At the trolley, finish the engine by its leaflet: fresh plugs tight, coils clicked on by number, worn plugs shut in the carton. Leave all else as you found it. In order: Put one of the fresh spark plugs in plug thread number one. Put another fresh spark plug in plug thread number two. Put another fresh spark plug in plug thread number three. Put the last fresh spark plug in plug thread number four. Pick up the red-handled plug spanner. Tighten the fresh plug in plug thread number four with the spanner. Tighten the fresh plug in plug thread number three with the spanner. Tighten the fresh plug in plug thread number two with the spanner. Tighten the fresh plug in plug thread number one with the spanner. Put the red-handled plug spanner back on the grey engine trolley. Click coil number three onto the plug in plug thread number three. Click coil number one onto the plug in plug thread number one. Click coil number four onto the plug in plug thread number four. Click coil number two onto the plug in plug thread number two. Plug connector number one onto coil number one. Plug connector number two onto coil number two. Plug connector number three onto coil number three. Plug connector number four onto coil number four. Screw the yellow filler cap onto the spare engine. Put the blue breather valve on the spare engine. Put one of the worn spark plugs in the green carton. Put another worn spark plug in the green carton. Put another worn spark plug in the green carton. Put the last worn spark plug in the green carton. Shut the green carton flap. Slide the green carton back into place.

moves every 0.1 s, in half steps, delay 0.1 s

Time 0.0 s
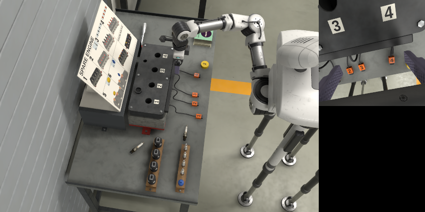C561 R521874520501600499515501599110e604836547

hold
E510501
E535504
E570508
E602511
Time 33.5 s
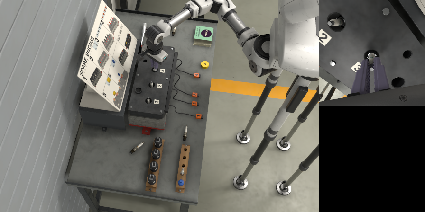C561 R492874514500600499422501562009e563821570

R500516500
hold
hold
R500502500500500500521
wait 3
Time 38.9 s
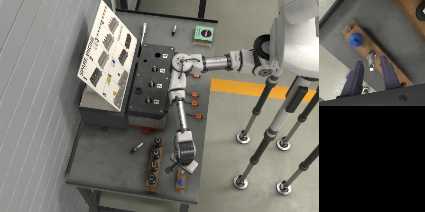C561 R524902394501600500422501563030e520828484

hold
hold
hold
hold
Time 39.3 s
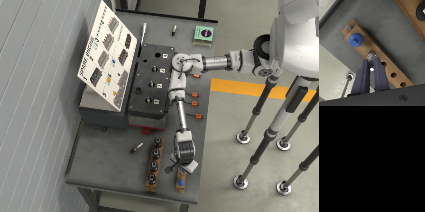C561 R524902394501600500422501563009e520828484

hold
R500468500
R500434500
R501404502e504448505
R501394508e506440511
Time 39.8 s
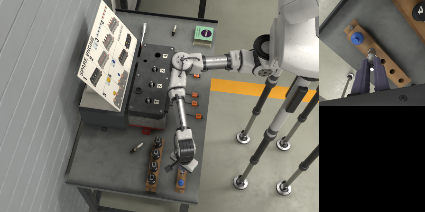C561 R524895394501600499422501563009e520826485

R499394526e507442530
R497406550e506454551
R494428577e507462576
R493450596e510474595
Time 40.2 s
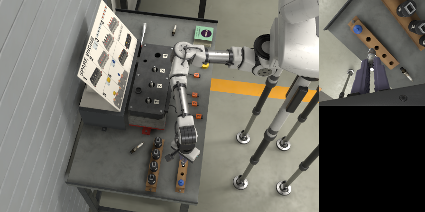C561 R524874400501600499422501563009e521814491

R494472609e514486606
R493482614e520494610
R493488614e527498612
R493488614e533498607
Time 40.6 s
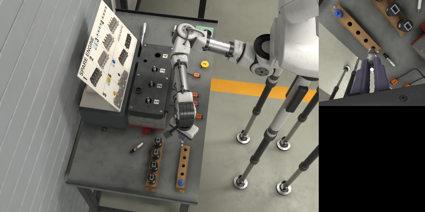C561 R522866424501600499422501563009e526811517

R493488614e542498606
R492486612
R492488612
R493488614
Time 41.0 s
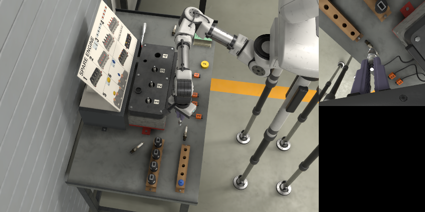C561 R521864444501600499422501563009e532811534

R493488614501500502500e566508593
R493486614e573506586
R492486612e574510579
R492486612e577516574
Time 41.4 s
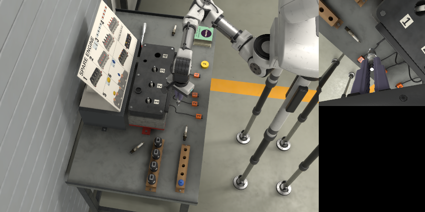C561 R519861467500600498422501563009e546813554

R493486614e577514563
R493486614e585494556
R493486614502500499500e591478549
R493486614e586486543
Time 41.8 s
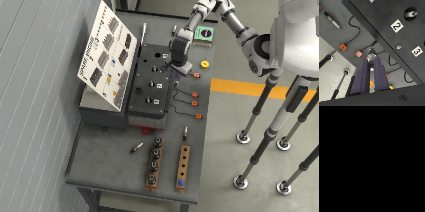C561 R518858490500600498422501562009e563815568

R492486612e580498536
R490488610e579486528
R479492610e565482519
R464496605e538496511
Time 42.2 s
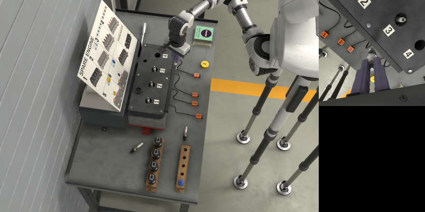C561 R516855513500600498422501562009e580813576

R441506588e501510502
R423516569e472512493
R418522543
R427522523
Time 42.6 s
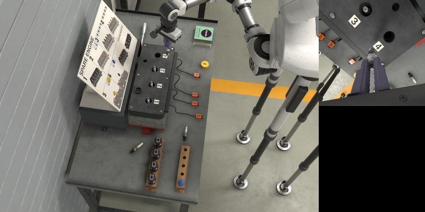C561 R505856532500600498422501562009e583814577

R453514507
hold
hold
hold
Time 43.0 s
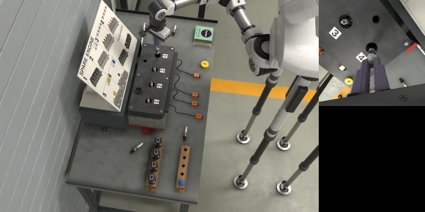C561 R495860535500600499422501562009e576816575

hold
hold
R500522500500502500500
R500546500
